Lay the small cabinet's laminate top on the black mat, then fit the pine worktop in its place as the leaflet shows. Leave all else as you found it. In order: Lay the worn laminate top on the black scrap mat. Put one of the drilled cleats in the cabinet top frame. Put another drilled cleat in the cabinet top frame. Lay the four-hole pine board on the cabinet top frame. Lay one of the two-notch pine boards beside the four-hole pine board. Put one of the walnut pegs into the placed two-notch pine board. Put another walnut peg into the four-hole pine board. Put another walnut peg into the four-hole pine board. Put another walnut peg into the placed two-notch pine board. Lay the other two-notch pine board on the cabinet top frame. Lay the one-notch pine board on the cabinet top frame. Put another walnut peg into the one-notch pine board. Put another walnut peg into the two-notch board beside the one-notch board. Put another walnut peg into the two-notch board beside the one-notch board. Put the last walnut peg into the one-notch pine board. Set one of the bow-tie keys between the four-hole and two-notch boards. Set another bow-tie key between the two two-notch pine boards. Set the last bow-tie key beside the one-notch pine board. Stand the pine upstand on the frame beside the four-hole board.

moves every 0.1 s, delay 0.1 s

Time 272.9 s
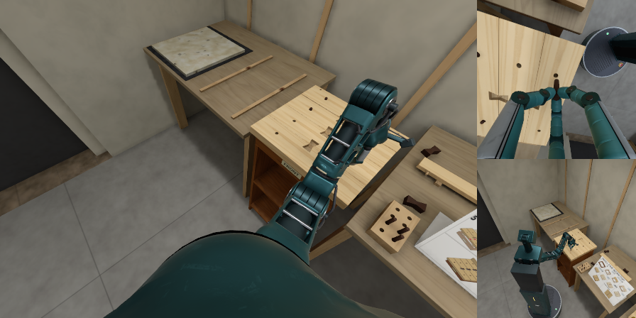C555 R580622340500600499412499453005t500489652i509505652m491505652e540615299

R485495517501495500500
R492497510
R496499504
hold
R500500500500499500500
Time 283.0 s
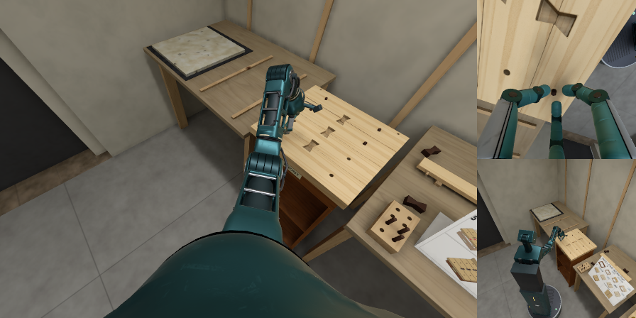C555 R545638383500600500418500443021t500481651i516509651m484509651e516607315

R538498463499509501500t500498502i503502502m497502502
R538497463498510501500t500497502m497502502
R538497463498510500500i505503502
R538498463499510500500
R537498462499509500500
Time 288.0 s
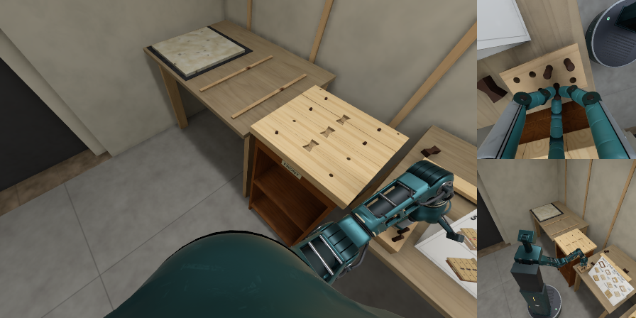C555 R623656302500600500402500518009t500489654i511507654m487507653e553623275

Rt500522484i472484477m528484478
Rt500524484i470483475m529483476
hold
hold
R500489500
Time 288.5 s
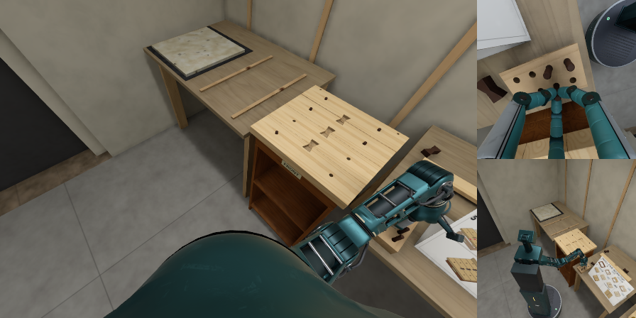C555 R623656302500600500402500518005t500491652i510506652m489506651e553623275

R500478500
R500471500
R498468501500499500500
R493462508500496500500
R486459516499494500500
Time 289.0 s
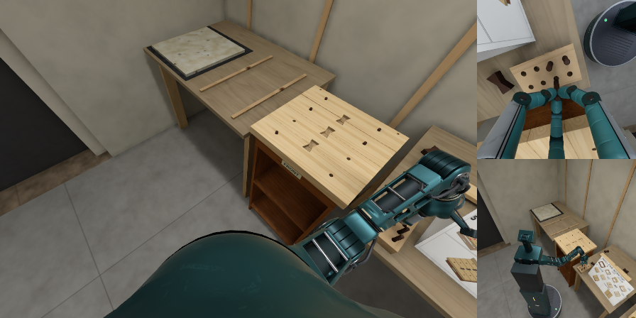C555 R623644302500600500402500518005t500491652i510506652m489506651e555619276

R476467526499492500500
R467478535500491501500
R463485539500490501500
R463488539499491501500
R463490539500491501500
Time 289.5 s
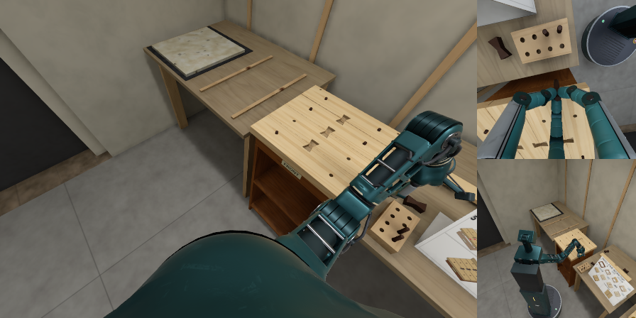C555 R609629317500600500400500502005t500491651i510506652m489506651e553615287

R463490538500491501500
R462490538500491500500
R462490538501491500500
R464491536501491500500
R468492533500492500500
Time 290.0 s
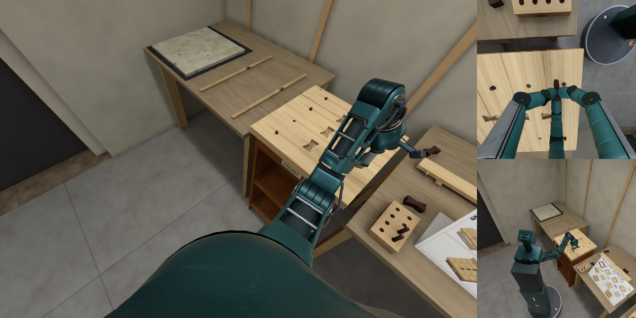C555 R588623338500600500401500485005t500491651i510506652m489506651e542613299

R476494524500494501500
R485496515501497501500
R492498508501498500500
R496499504
hold
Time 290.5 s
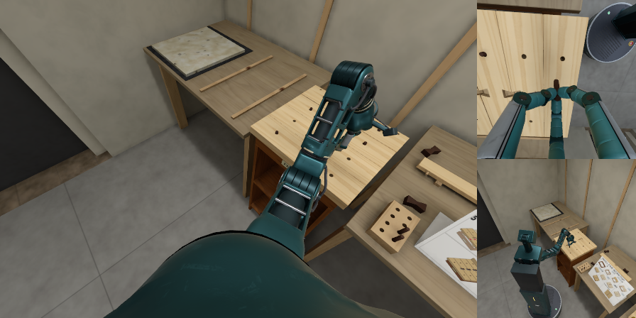C555 R577621350500600500403500476005t500491651i510506652m489506651e536610306

hold
hold
hold
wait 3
B504500496
Rt500522486i470484475m529485477 B517500484
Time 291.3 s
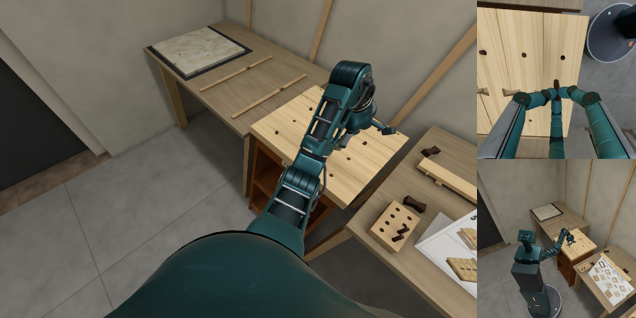C555 R576621350500600500403500475005t500491651i510506652m489506651e536610306

B533499468
R502502504 B543498457
B544498457
Ri470484475m529485477 B537499466
R500499497i470484475m529485477 B522500480
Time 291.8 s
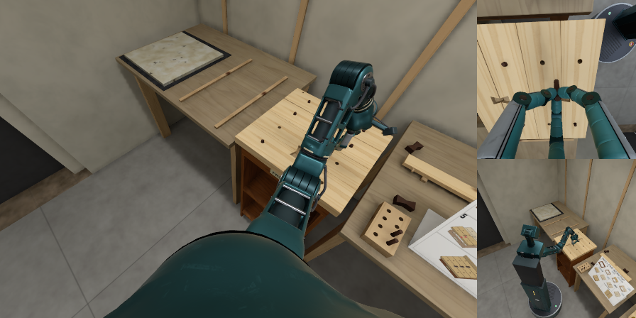C555 R577621350500600500403500475005t500491652i510506652m489506651e536610304

Ri470484475m529485477
R498496494i470484475m529485477
Ri470484475m529485477
Ri470484475m529485477
Ri470484475m529485477
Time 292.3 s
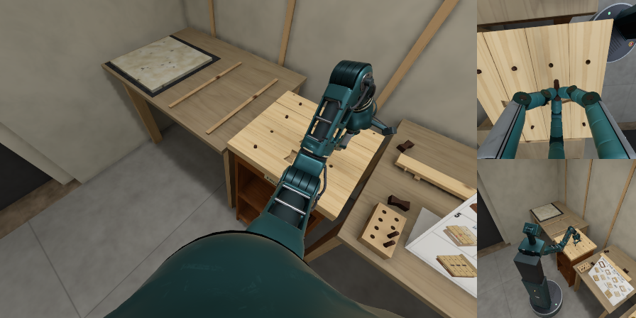C555 R577620351500600500403500475005t500491652i510506652m489506651e536610307

Ri470484475m529485477
Ri470484475m529485477
Ri470484475m529485477
Ri470484475m529485477
Ri470484475m529485477
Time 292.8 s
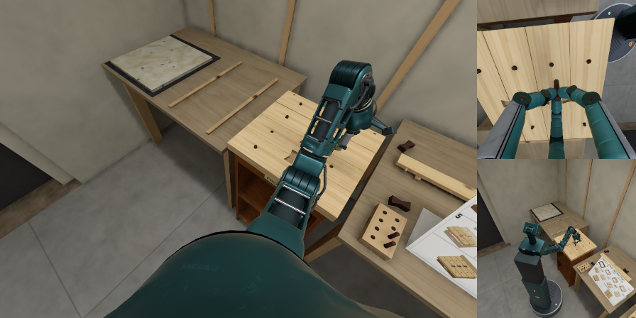C555 R576620350500600500403500475005t500491652i510506652m489506651e536610306

R496501505500499500500i470484475m529485477
R488501512500498500500i470484475m529485477
R479501521500497500500i470484475m529485477
R470502529500496500500i469484475m529485477
R466503534500495500500i469484475m529485477
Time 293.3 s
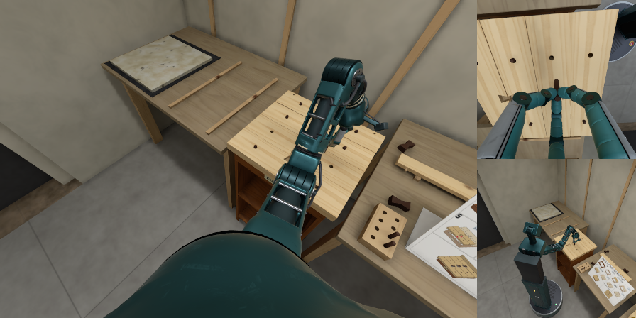C555 R571621355500600500404500473005t500491652i510506652m489506651e532609308

R465504535500494500500i469484475m529485477
R464503535500494500500i469484475m529485477
R464503534500495500500i469484475m529485477
R464504534501495500500i469484474m529485477
R464506534501494500500i469484474m529485477
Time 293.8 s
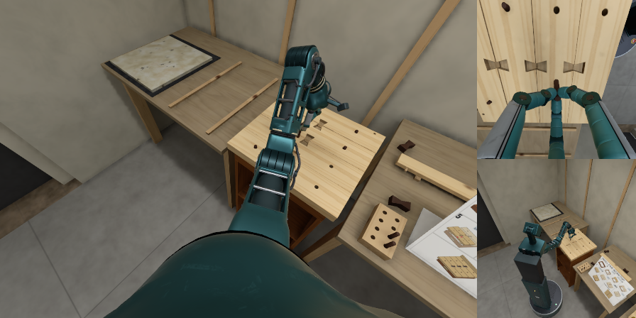C555 R552623374500600499407500463005t500491652i510506652m489506651e521603316

R467508531501494500500i469484474m529485477
R472510527501495500500i469484474m529485477
R479512519501496500500i469484474m529485477
R488511511501497500500i469484474m529485477
R495509505i469484474m529485477
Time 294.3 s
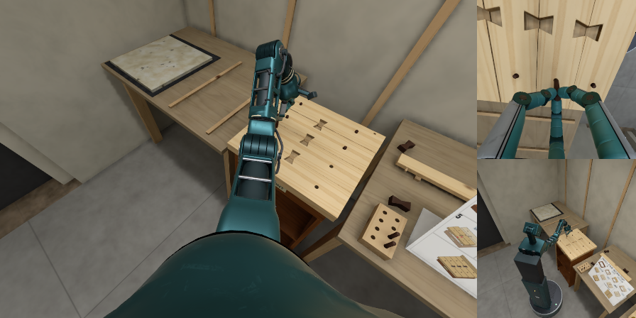C555 R536628389500600500411500454005t500491652i510506652m489506651e511597321

R499506502i469484474m530485477
R500504500500499500500i469484474m530485477
Ri469484474m530485477
Ri469484474m530485477
Ri469484474m530485477
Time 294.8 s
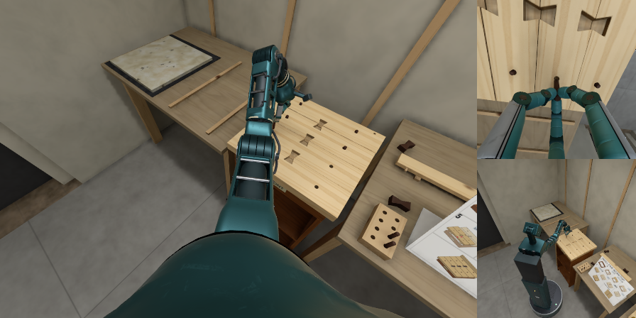C555 R535631391500600500412500452005t500491652i510506652m489506651e510597321

Ri469484474m530485477
R500504500500500501500i469484474m530485477
R500511501499500502500i469484474m530485477
R500515501i469484474m530485477
R500513501499500501500i469484474m530485477
R500510500i469484474m530485477
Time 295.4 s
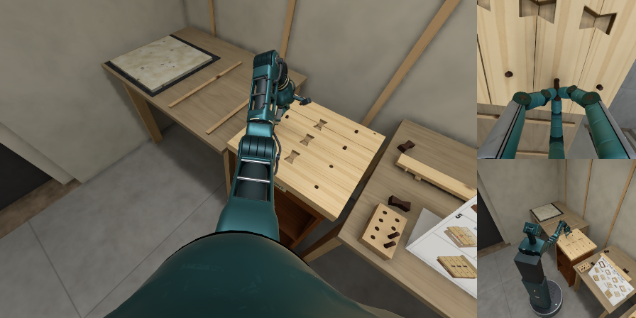C555 R535635391498600499412498452005t500491652i510506652m489506651e511598321

R500506500i469484474m530485477
R500504500i469484474m530485477
Ri469484474m530485477
Ri469484474m530485477
Ri469484474m530485477
Ri469484474m530485477
R500505500i469484474m530486477
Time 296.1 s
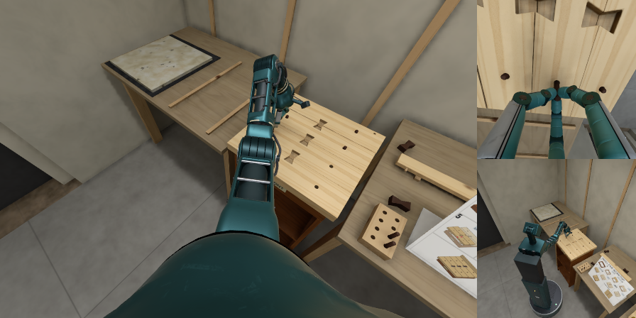C555 R535638391498600498412498452005t500491652i510506652m489506651e511598321

R500514500i469484474m530486477
R500519500t500521487i469484475m530486477
R500518500i469484474m530486477
R500512500i469484474m530486477
R500507500i469484474m530486477
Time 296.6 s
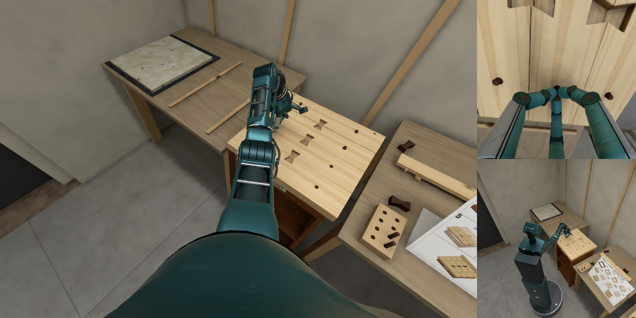C555 R535645391498600498412497452005t500491652i510506652m489506651e511601320

R500504500i469484474m530486477
Ri469484474m530486477
Ri469484474m530486477
Ri469484474m530486477
Ri469484474m530486477
Rt500511494i483491489m516492490
Rt500501500i499500500m501500500
Rt500499500i501500500m499500500
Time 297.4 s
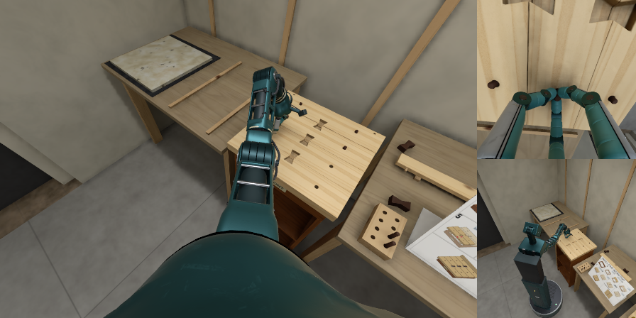C555 R535647391498600498412498452005t500491652i510506652m489506652e511601319

Rt500499500i501501500m499501500
Rt500498499i501501499m499501499
Rt500498499i501501499m498501499
Rt500492500i506503500m494503500
Ri505503500
Rm497502501
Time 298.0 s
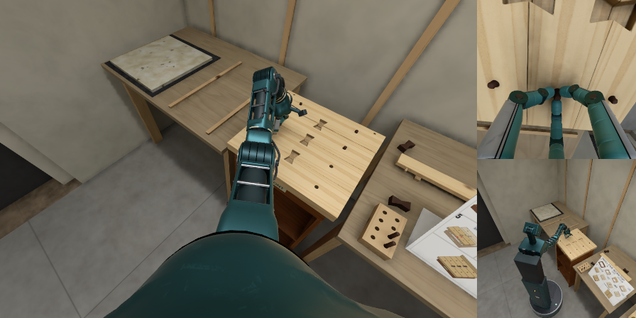C555 R535647391498600498412498452015t500486652i514508652m485509651e511601319

Rt500498500
Rm501500500
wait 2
R500493500
R500486500
R500484500
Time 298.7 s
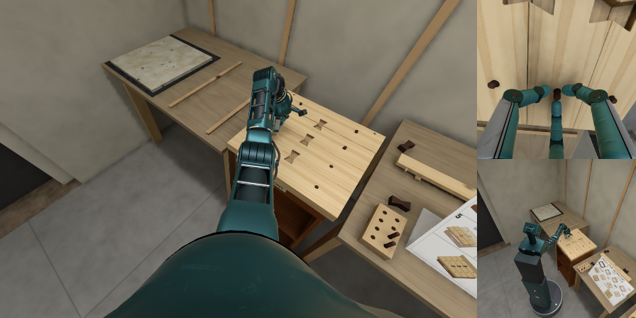C555 R535646391498600498412498452024t500480652i517510652m482510652e511601320

R500486500
R500491500
hold
hold
Rt500502500i498499500m502499500
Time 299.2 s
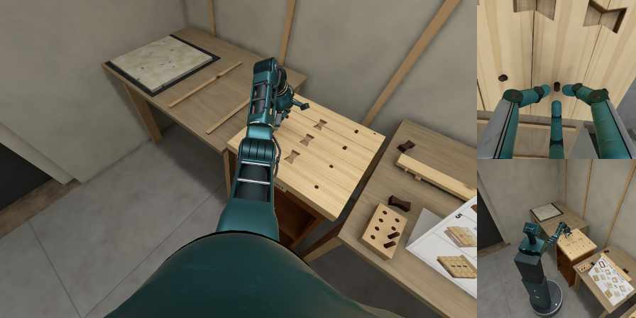C555 R535640391498600499412498452024t500480652i517510652m482510652e511599320

Rt500504500i497498500m504498500
Rt500504500i497498500
Rt500504500i496498500m504498500
Rt500504500i496498500m504498500
Rt500504500i496498500m504498500
Rt500504500i496498500m504498500
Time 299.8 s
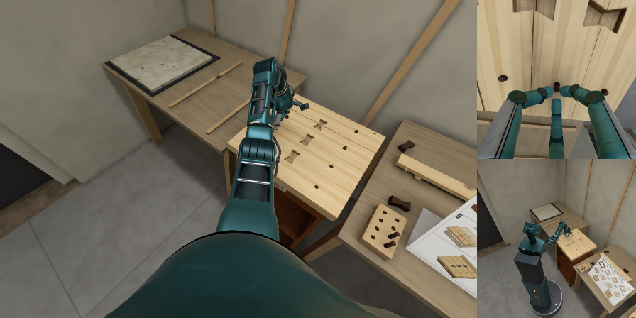C555 R535640391498600498412498452012t500486652i513507652m487507652e511599320

Rt500504500i496498500m504498500
Rt500504500i496498500m504498500
Rt500504500i496498500m504498500
R500501500t500504500i496498500m504497500
R500504499t500503499i496498498m504498498
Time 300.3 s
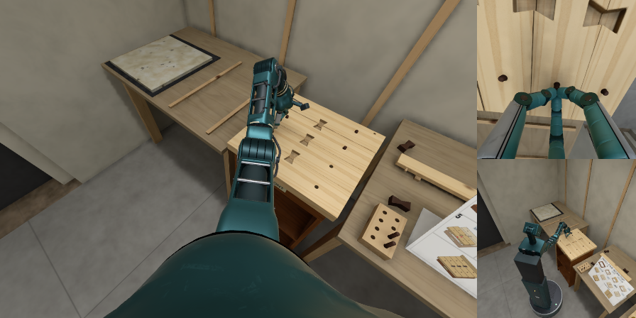C555 R535640391498600498412498452001t500492653i508505653m492505653e511599320

R500507499t500505498i494497497m506497497
R500508499m506496497
R500507500
R500507500
R500507500
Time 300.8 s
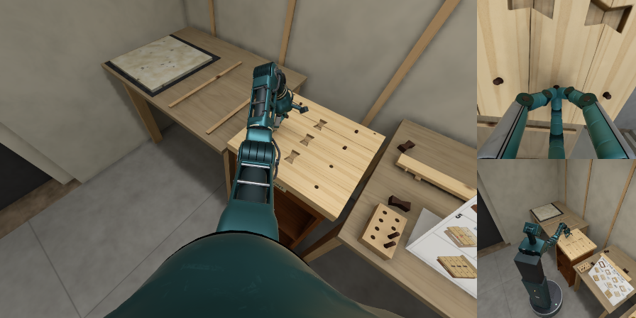C555 R535643391498600498412498452000t500493653i507504653m493504653e511601320

R500507500
R500507500
R500506500i494497497
R500507499t500508496i490494494m509495494
Ri489494494m510494494
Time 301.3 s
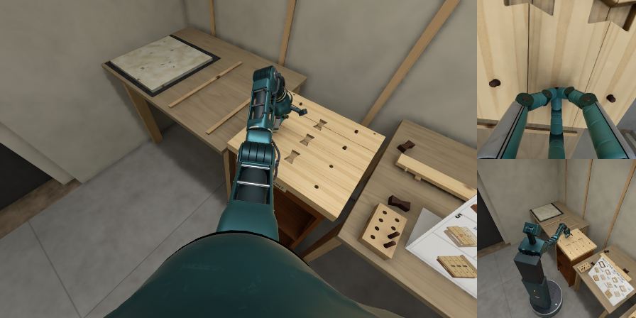C555 R535646391498600499412498452000t500492653i507504653m494504653e511602320

R500507500t500509495i488493493m511493493
Rt500510495m513493493
Ri486492492m514492492
R500505499t500511494i486492491
R500497499t500504496i493496494m507496494
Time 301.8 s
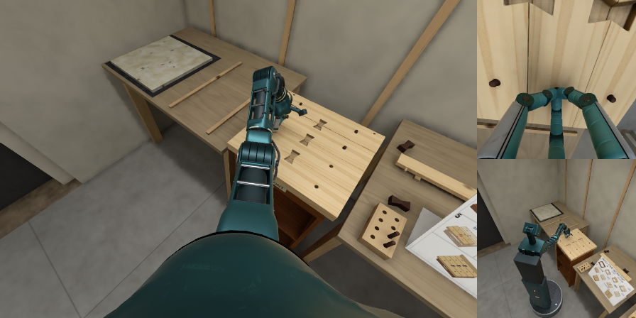C555 R535646391498600499412498452000t500493653i507504653m494504653e511602320

R500488500t500492499i504503498m495503498
R501482500t500486500i513507500m487507500
R500482499t500485501i513508501m487508501
R500488499t500491501
hold
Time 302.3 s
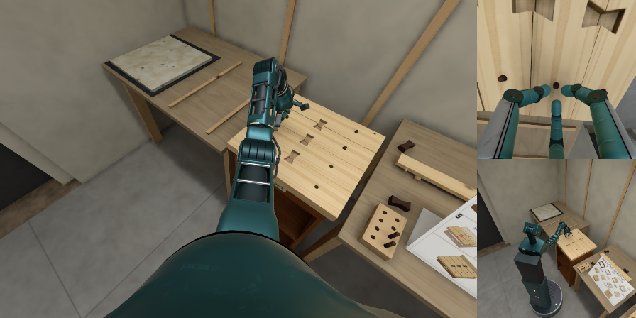C555 R535639391498600499412498452025t500479652i518510652m482510652e511600320

R500500501
hold
hold
hold
R509499491500503500500t500502499i499499499m502499499
R519499481499506500500t500507498i492496497m508495497
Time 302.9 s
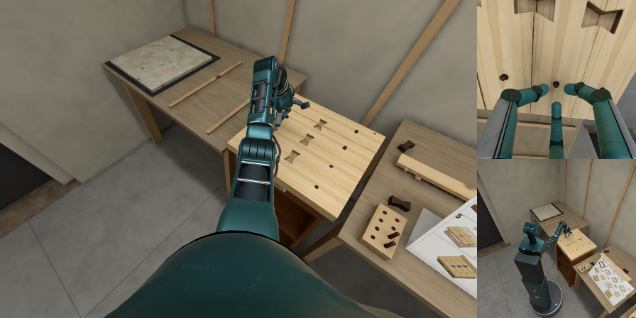C555 R535639391498600498412498452030t500477653i520512652m480512652e511599321

R528499471499509500500t500502500i499499500m502499500
R533499465498511500500t500506498i492496497m508496497
R536498462498512500500t500497501i502501502m497502502
R536498462498512499500
R535498461499512499500
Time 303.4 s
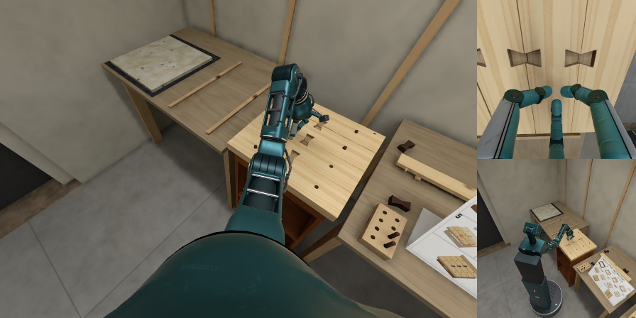C555 R550638375498600497405497468017t500483651i514508650m486508650e519608314

R535498461499512499500
R536498461499512500500
R535498461499512500500
R535498460499512499500
R535498460499512499500
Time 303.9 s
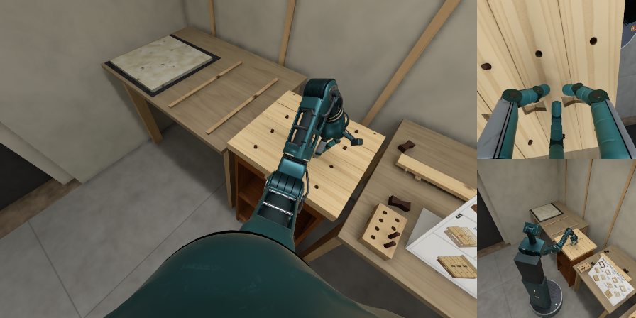C555 R569637354498600497400498491025t500479652i518510653m482511653e529616305

R534497460499511499500
R534498460499511499500
R534498460500512499500
R534498460500512499500
R534498459500512499500
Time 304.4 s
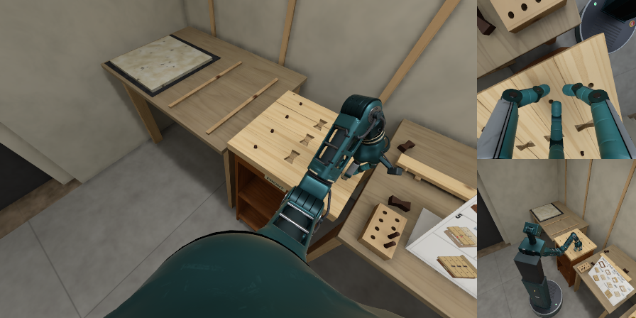C555 R588636332499600497401499513025t500479652i518510653m482511653e540619295

R533499459500513499500
R533500458500513499500
R532501458500513499500
R532504459500513499500
R531508460501514499500
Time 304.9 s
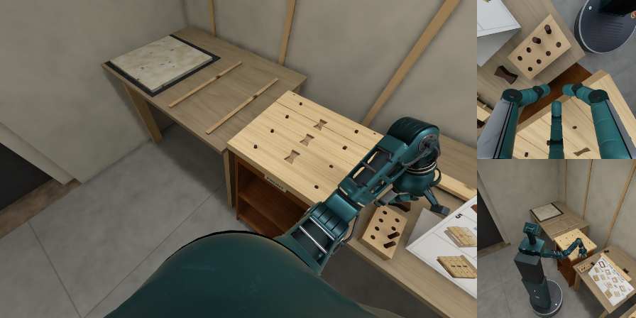C555 R607635309499600498407500536025t500479652i518510653m482511653e550619284

R527514464501515499500
R522519470501514499500
R513518481500510500500
R506515491500506500500
R502510497500504499500
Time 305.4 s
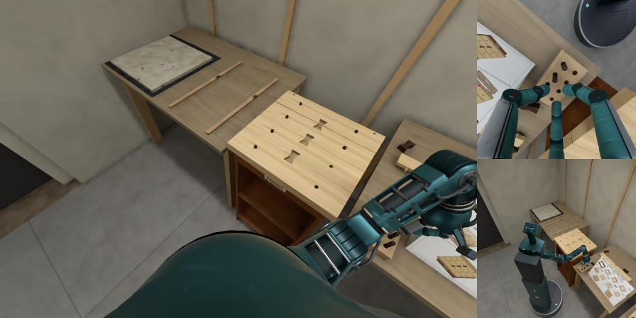C555 R620643292499600500419500558025t500479652i518510653m482511653e556619275

R501506499
R500502500
hold
hold
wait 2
R499500501
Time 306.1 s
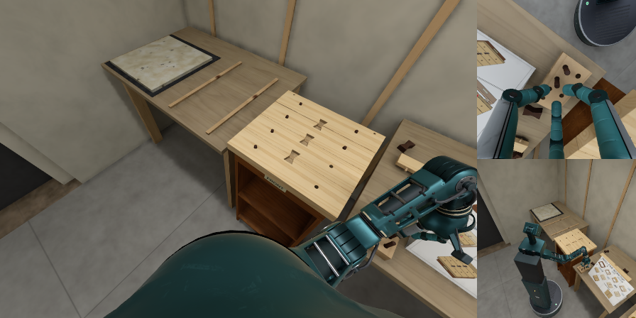C555 R621646291500600500421500561025t500479652i518510653m482511653e556620274

hold
hold
hold
R500508500
R500516500
R499519500
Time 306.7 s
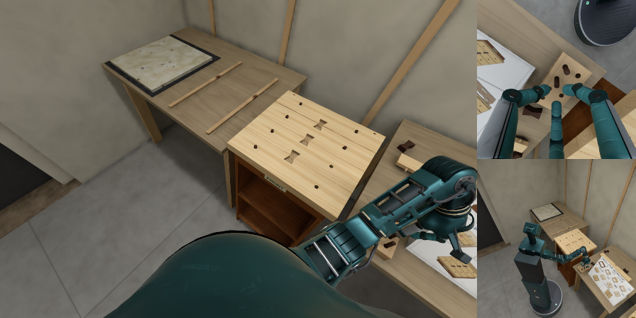C555 R620647291500600500421500561025t500479652i518510653m482511653e555621274

R499517500
R500514500
R500510500
R499506500
hold
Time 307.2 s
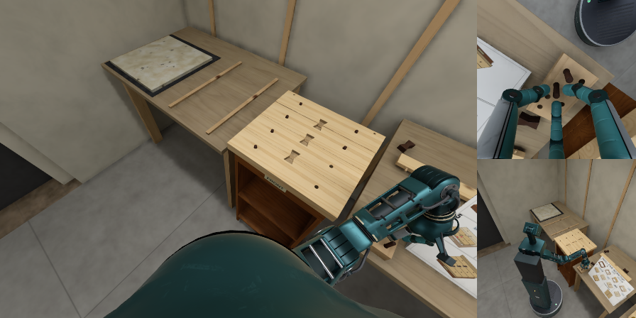C555 R620656291500600500421500561025t500479652i518510653m482511653e553624273

hold
Rt500503500i497499500m503498500
Rt500505500i496497500m505497500
Rt500505500i495497500
Rt500505500i495497500m505497500
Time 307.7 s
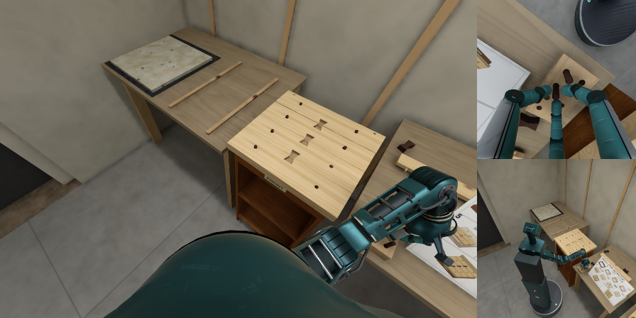C555 R620656291500600500421500561019t500482652i515509653m485509653e552624273

Rt500505500i495497500m505497500
Rt500505500i495497500m505497500
Rt500505500i495497500m505497500
Rt500505497i493496495m508496495
Rt500514491i481489486m519489486
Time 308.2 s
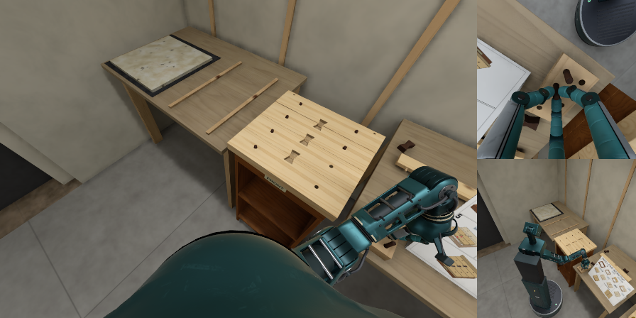C555 R620656291500600500421500561008t500487653i511506654m489506654e552624273

Rt500522485i471484476m529483476
Rt500524485i470483475m530483475
Rt500523486i471483476
Rm529483476
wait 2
R500490500
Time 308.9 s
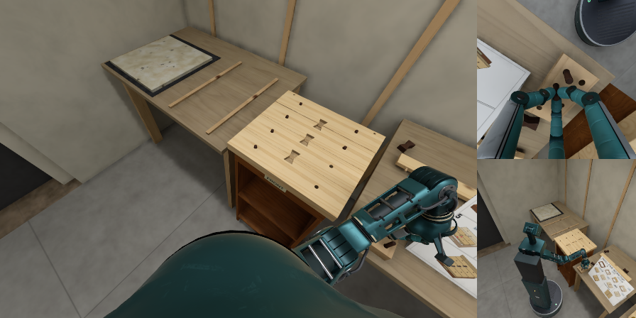C555 R620656291500600500421500561005t500489651i509505652m491505652e552624273

R500479500
R500473500
R500472500
R500476500
R500482500
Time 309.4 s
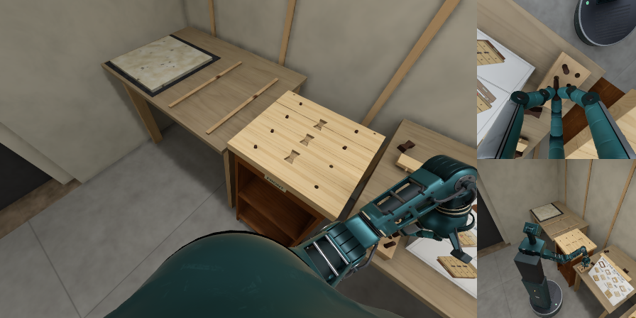C555 R620644291501600500421501561005t500489651i509505652m491505652e555621274

R500488500
R500494500
hold
R500499500
hold
hold
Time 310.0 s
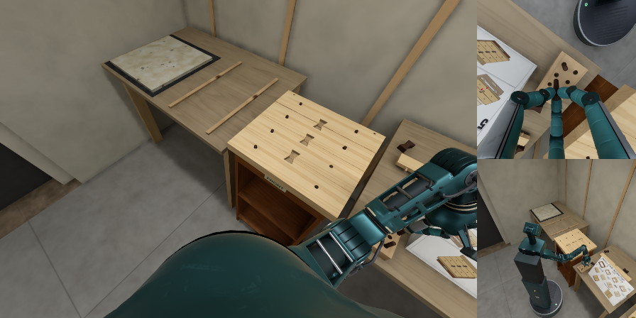C555 R620640291500600500421500561005t500489651i509505652m491505652e557618275

R494497512500497501500
R487494525500493501500
R480491537500490501500
R476489544500488501500
R474488547500486500500
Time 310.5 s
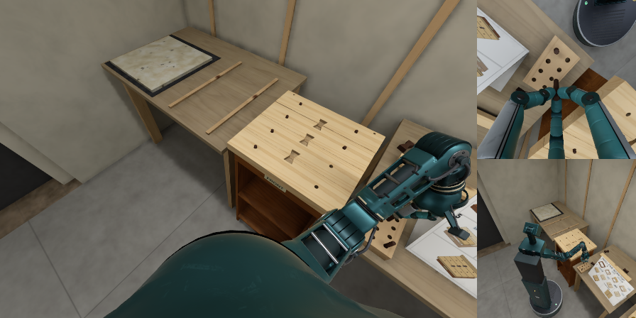C555 R614637303499600500414499551005t500489651i509505652m491505652e555617280

R473488547500486500500
R472488547500487500500
R471488546501487500500
R470487545501487500500
R469488544501487500500
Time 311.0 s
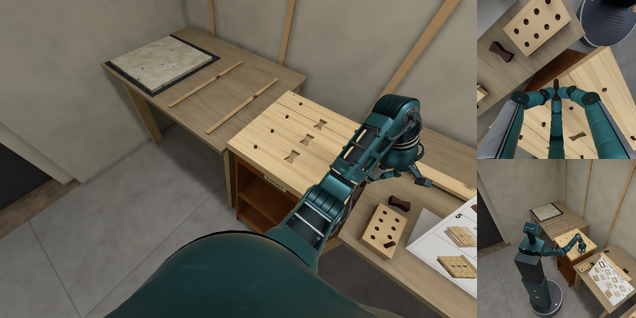C555 R598630329500600499404500528005t500489651i509505652m491505652e547613294

R469492541501487500500
R472496537501487500500
R480503526501489500500
R488508515500493500500
R495508507500496500500
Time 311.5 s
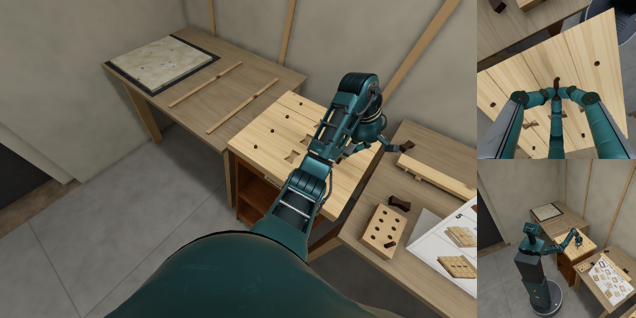C555 R585629347500600500400500506005t500489651i509505652m491505652e539610304

R498505502
R500502500501499500500
hold
R500500499500500500500
hold
R500500500
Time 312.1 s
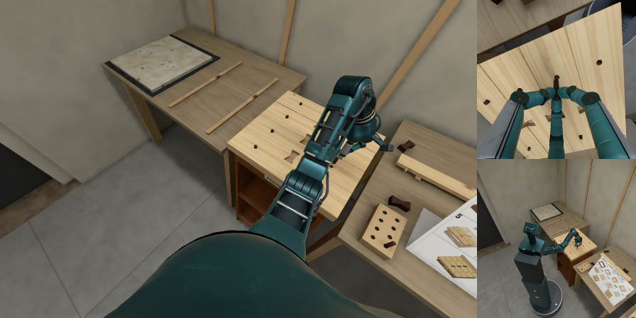C555 R584631349500600500400500503005t500489651i509505652m491505652e537611304

hold
R500504499
R500512498500500501500
R500516498
R500515499
R499511500
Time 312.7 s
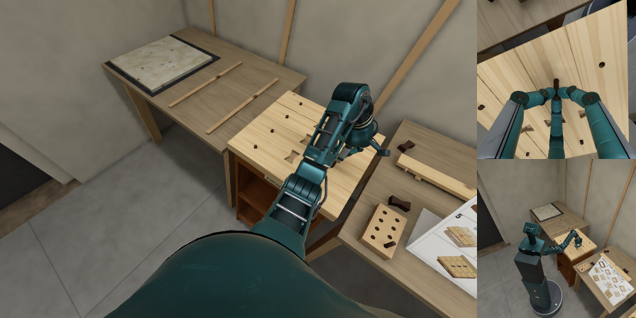C555 R584636348499600500400499503005t500489651i509505652m491505652e537613302

R500507500
R500504500
hold
hold
hold
R500509500
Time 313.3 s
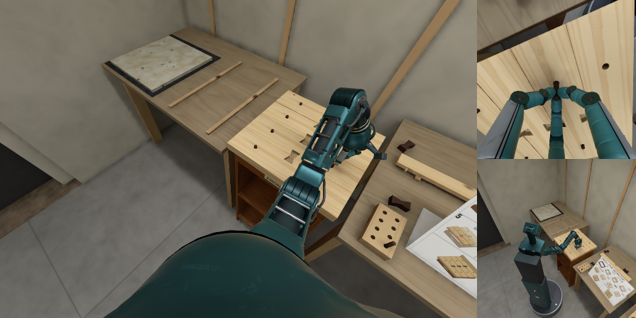C555 R584638348499600500400499503005t500489651i509505652m491505652e536615301

R500519499
R500520499
R500514500
R500510500
R500506500
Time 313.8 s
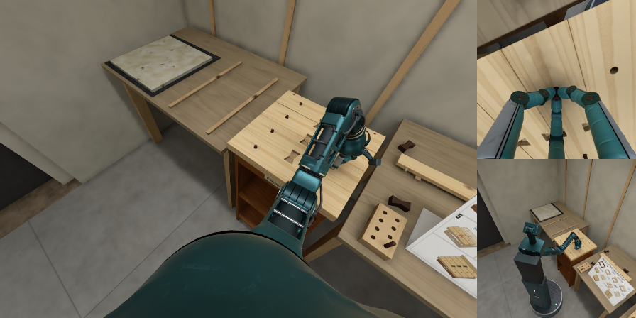C555 R584646348499600500400499503005t500489651i509505652m491505652e535618299

hold
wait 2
Rt500512494i484491490m516491490
Rt500500499i499500500m501500500
Rt500499500i501500500m499500500
Rt500499500i501501500m499501500
